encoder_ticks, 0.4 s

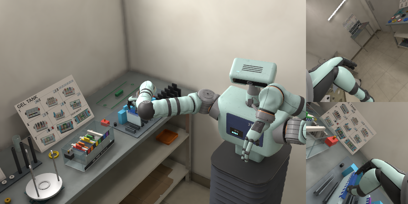R joints 93 47 116 120 -29 -73 -53, 114 -686 1000, 0 -8 -100, 4 -100 8, 19, tips 13 17 104, 13 61 105, 6 37 59. L joints 136 73 -81 96 138 -112 90, 454 187 1352, 0 0 -100, -100 0 0, 81, tips 13 10 103, 18 -89 104, 3 -90 105. Torso joints 264. Base. Camera 1420 576 2203, -64 -55 -54, -62 78 -4
3102,2580,3364,3417,1719,1213,1440,19,13,17,104,13,61,105,6,37,59,3591,2883,1130,3143,3618,769,3072,81,13,10,103,18,-89,104,3,-90,105,264,0,0,2048

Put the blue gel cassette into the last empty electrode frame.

3189,2530,3217,3355,1537,1223,1596,4,14,27,103,14,50,103,6,37,56,3591,2882,1130,3142,3618,770,3071,81,13,10,103,18,-89,104,3,-90,105,264,0,0,2048
